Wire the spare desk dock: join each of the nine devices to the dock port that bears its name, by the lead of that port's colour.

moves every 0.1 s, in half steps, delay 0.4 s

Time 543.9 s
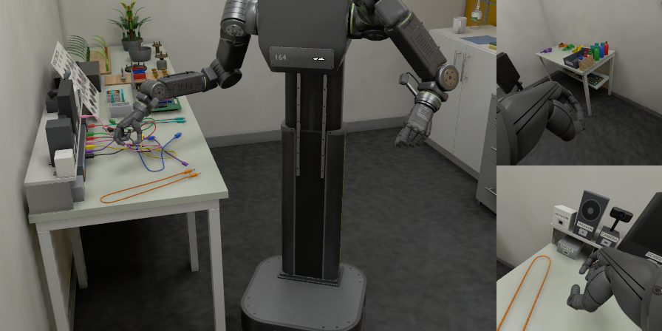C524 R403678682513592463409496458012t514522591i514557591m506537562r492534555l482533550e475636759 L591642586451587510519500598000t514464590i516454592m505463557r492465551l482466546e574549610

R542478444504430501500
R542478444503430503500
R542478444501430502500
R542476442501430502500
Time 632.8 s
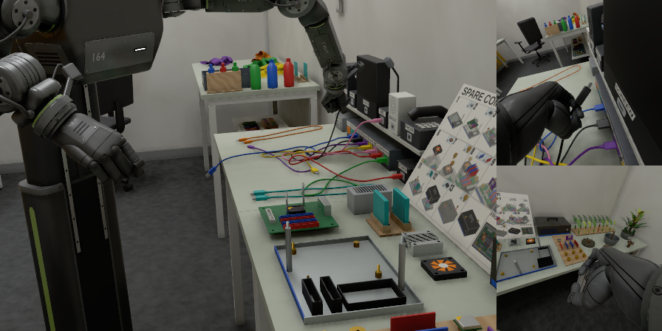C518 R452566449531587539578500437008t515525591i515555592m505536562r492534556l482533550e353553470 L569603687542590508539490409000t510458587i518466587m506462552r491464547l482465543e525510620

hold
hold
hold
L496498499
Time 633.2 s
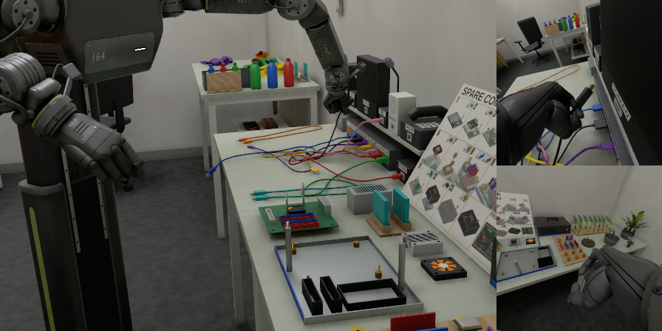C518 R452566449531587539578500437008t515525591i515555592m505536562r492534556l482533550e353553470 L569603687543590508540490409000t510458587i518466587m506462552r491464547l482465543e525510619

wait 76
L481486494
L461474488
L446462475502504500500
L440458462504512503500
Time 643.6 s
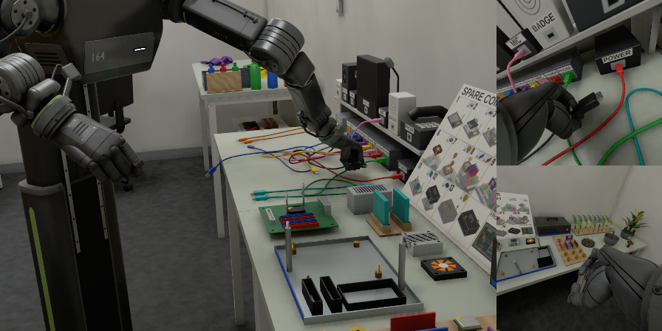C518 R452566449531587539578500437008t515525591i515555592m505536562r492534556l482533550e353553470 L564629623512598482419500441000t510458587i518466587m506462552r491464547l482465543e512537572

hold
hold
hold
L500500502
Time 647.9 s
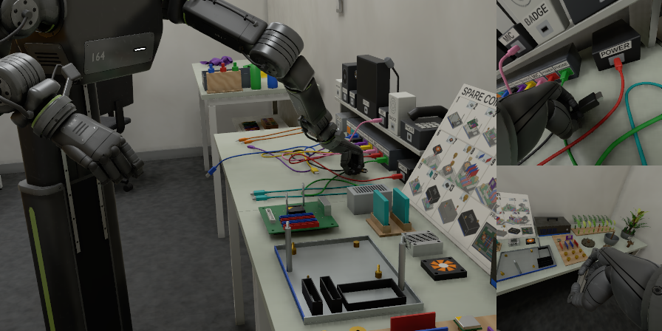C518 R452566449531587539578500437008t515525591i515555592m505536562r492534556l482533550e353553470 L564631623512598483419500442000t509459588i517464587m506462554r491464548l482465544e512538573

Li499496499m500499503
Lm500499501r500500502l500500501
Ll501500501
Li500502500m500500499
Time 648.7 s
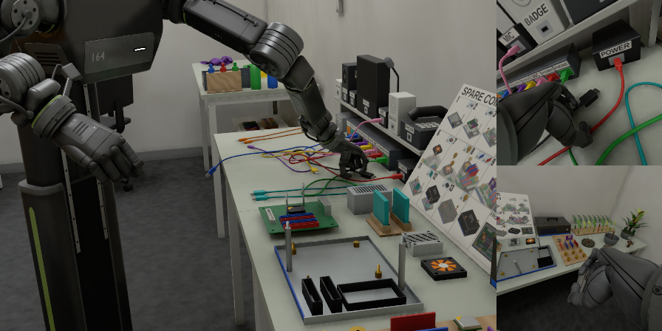C518 R452566449531587539578500437008t515525591i515555592m505536562r492534556l482533550e353553470 L564631623512598483419500442019t514482590i514437591m505463564r491465554l482467549e512538573

hold
L499494504498498498500
L497484506493496495500
L495468507485490491500
L495454505482482486500
L495448505482476486500
L495454503486478487500
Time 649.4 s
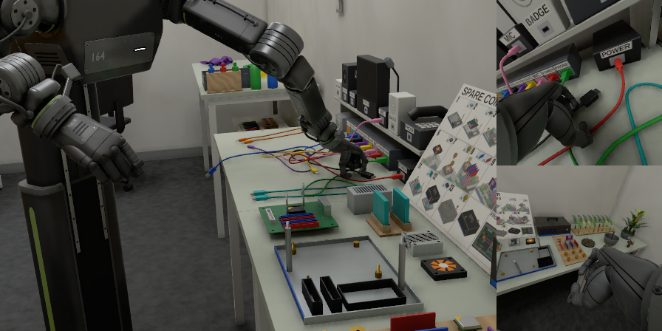C518 R452566449531587539578500437008t515525591i515555592m505536562r492534556l482533550e353553470 L564630623514597481420500441018t514482590i514439591m505463563r491466556l482468550e512537573

L495468503491484492500
hold
L500494502
hold
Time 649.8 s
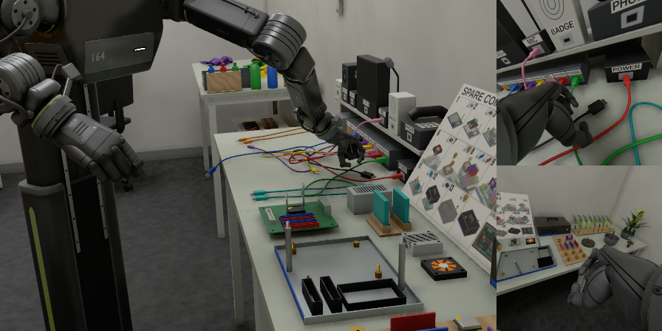C518 R452566449531587539578500437008t515525591i515555592m505536562r492534556l482533550e353553470 L564622623524594474427500431018t514482590i514439591m505463563r491466556l482468550e514532571

hold
Lt500500501i500499502
Lt500504506i499494508
Lt500513513i498484513
Lt501523512i499479511
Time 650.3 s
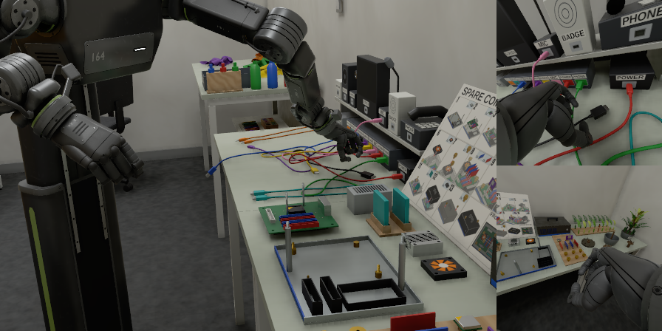C518 R452566449531587539578500437008t515525591i515555592m505536562r492534556l482533550e353553470 L564620624526593474430500429018t514482591i514439592m505463563r491466556l482468550e514530570

Lt499524506i500479504
hold
hold
hold
hold
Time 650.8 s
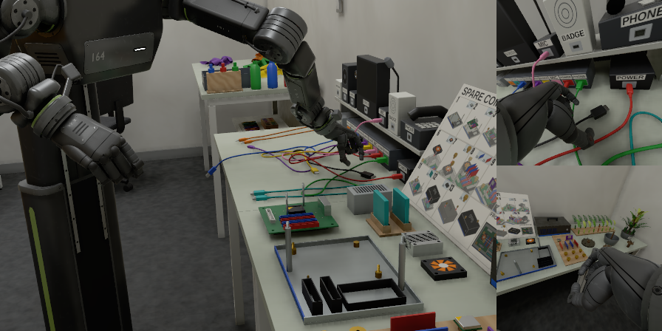C518 R452566449531587539578500437008t515525591i515555592m505536562r492534556l482533550e353553470 L564620624526593474430500429046t514499604i512419605m505463563r491466556l482468550e514530570

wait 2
Lt500492501i500508501
Lt500487501i500514501
Lt499485501i500515501
Lt499488500i500513500
Lt500488500i500513500
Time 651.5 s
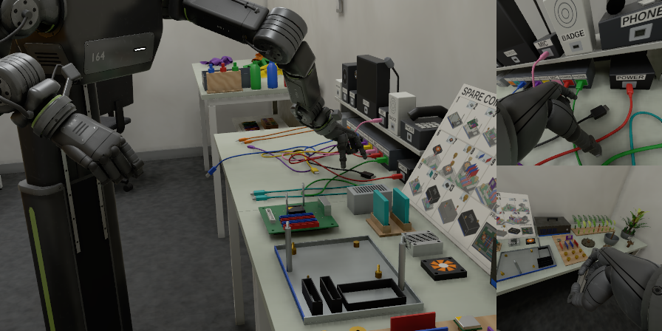C518 R452566449531587539578500437008t515525591i515555592m505536562r492534556l482533550e353553470 L564620624526593474430500429058t513509604i512413604m505463563r491466556l482468550e514530570

Lt500488500i500508500
Lt501490499i501508499m500501499r500500499l500500499
Lt500502500i500500501m500501500r501500500
Lt500501500i500502500
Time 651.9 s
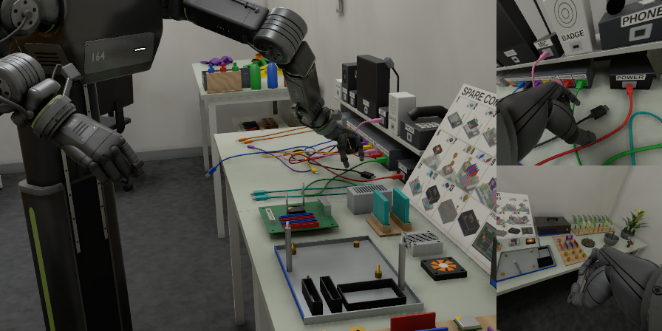C518 R452566449531587539578500437008t515525591i515555592m505536562r492534556l482533550e353553470 L564620624526593474430500429032t512492605i512432605m505463563r491466556l482468550e514530570

Lt501491499i501510499
Lt500499500i500501500l501500501
Lt500495499i500504499r499500500
Lt499502500i499496500m500499500
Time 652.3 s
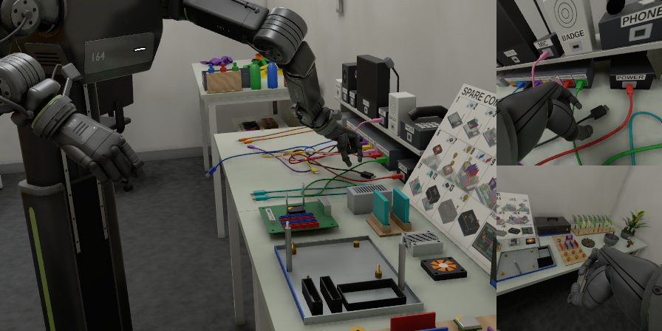C518 R452566449531587539578500437008t515525591i515555592m505536562r492534556l482533550e353553470 L564620624526593474430500429024t513487604i513436606m505464562r492466555l482468550e514530570

Li499498500
hold
hold
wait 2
L500500502498498500500
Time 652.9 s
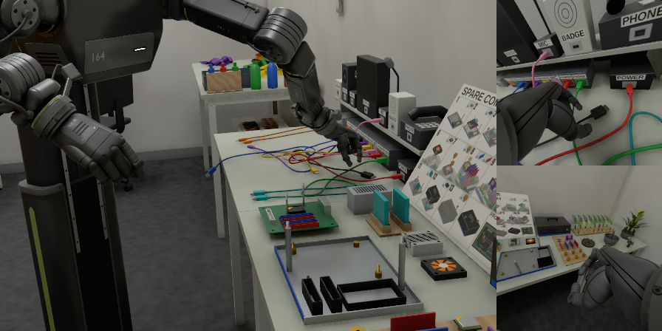C518 R452566449531587539578500437008t515525591i515555592m505536562r492534556l482533550e353553470 L564620624526593474430500429019t513483604i513439605m505463562r491466555l482468550e514530570

L504502501498496498500e505498507
L510504500498496498500
L512506500498496498500
L512506500498494498500
L510508500498494498500
L510506500496494497500
L510506500496494497500
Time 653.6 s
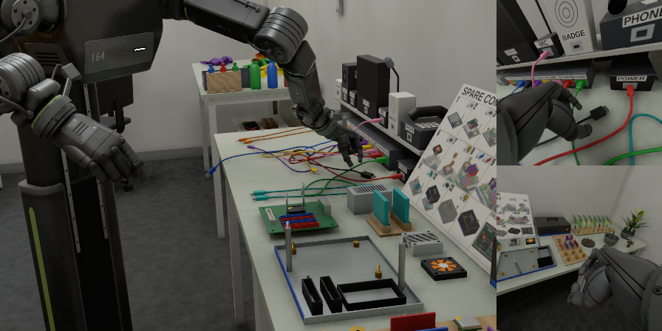C518 R452566449531587539578500437008t515525591i515555592m505536562r492534556l482533550e353553470 L565620623528592473431500427019t513483604i513439605m505463562r491466555l482468550e515530571

L510506502
hold
L504500501500498500500
hold
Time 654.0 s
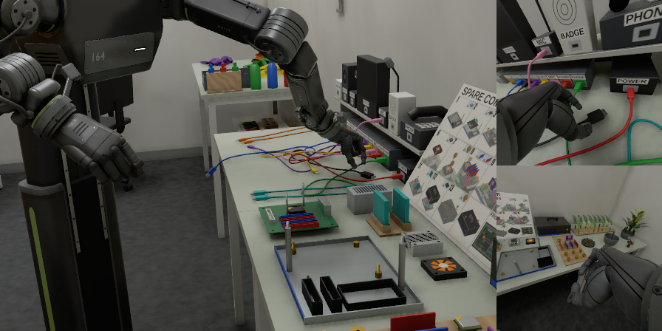C518 R452566449531587539578500437008t515525591i515555592m505536562r492534556l482533550e353553470 L567622623530592473434500425019t513483604i513439605m505463562r491466555l482468550e515530572

hold
hold
L503510496504500503500t500498500i500502500
L507522493507500507500t501490498i501509498m500500499r500500499l500500499
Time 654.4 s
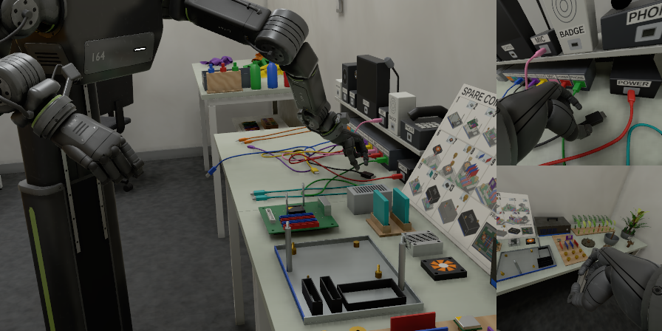C518 R452566449531587539578500437008t515525591i515555592m505536562r492534556l482533550e353553470 L569622623531591473435500424019t513483604i513439605m505463562r491466555l482468550e515531573

L508528491t500499500i500501500m500501500r501500500
L505528495503500505500t501490498i501510498m500500499r500500499
L500518498t502479493i503521493m500500498r500500498l500500498
Lt500497500i500504500m500499500r499500500l500499500
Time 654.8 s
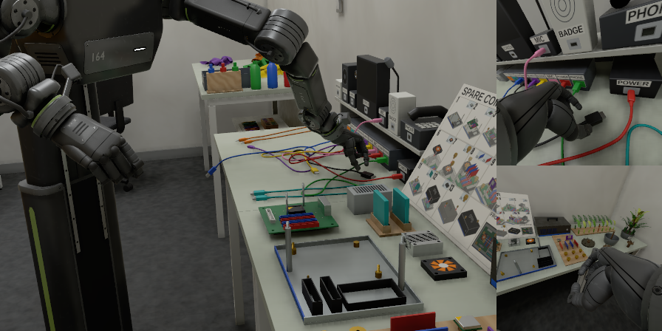C518 R452566449531587539578500437008t515525591i515555592m505536562r492534556l482533550e353553470 L569624622529592475435500424015t513480604i513441605m505463562r491466555l482468550e515532572

L500502502t499507502i499493502m500500502r500500501l500500501
Lt499508502i499492502m500500502
Lt499508501
Lt500502500i500499500
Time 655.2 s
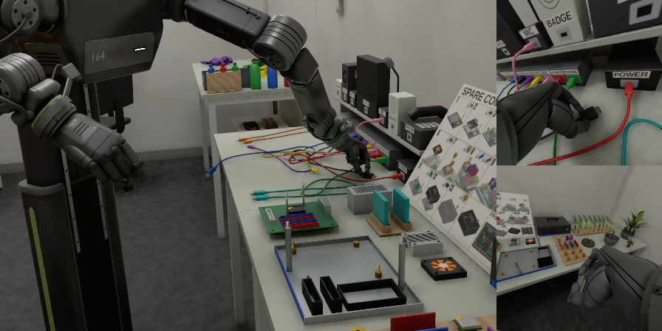C518 R452566449531587539578500437008t515525591i515555592m505536562r492534556l482533550e353553470 L570628622527593476435500424007t513475603i513447604m505463560r492466554l482467549e514534573

Lt500494500i500506500
Li500508500
Lt500494500i500508500
L500500500t500495499i501509499
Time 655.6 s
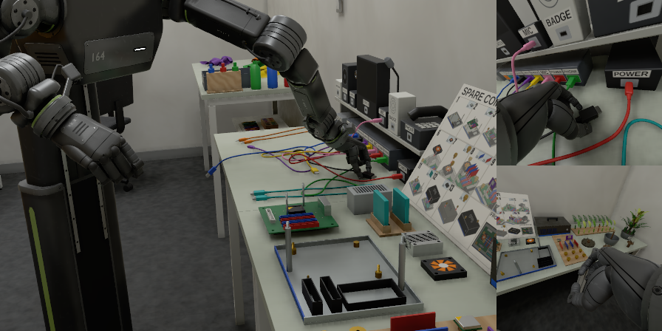C518 R452566449531587539578500437008t515525591i515555592m505536562r492534556l482533550e353553470 L570628622527593476435500424018t512483605i513439606m505463562r492466555l482468550e514534573

Lt500498499i500505499
Lt502479493i504521491m500500499r500500499l500499499
Lt505462481i508536478m500500497r500500497l501500498
Lt508453468i509543465
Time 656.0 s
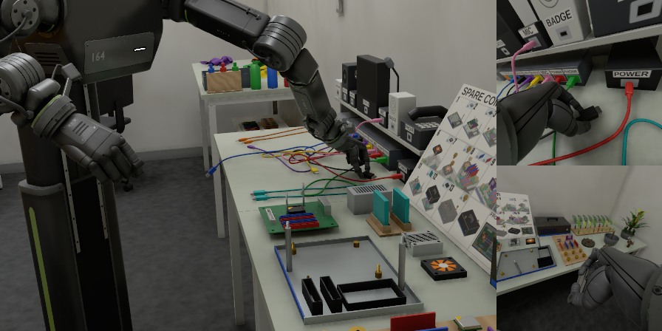C518 R452566449531587539578500437008t515525591i515555592m505536562r492534556l482533550e353553470 L570628622527593476435500424009t512477605i513447606m505463562r492466555l482468550e514534573

Lm500500497l501500498
Lt512455469m500500497r500500498l501500498
Lt513460473i511546464r500500498
Lt513464476i512550461m500500497r500500498l500500498
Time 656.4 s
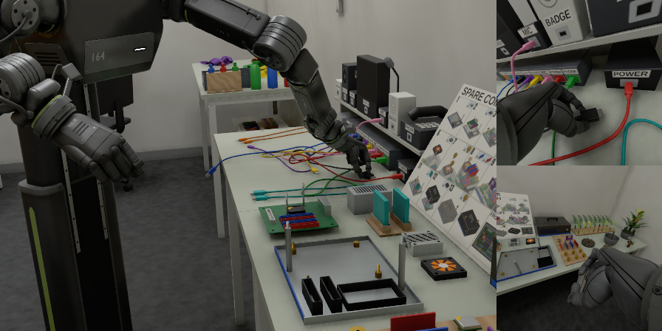C518 R452566449531587539578500437008t515525591i515555592m505536562r492534556l482533550e353553470 L570628621527593476435500424005t509474604i515449605m505463560r492466553l482467548e514534573

L500496502t511467478i512552460r500500498l500500498
L498486502
L497474504t505468479i514553461m500500498r500499498l500499498
L493462505497498495500
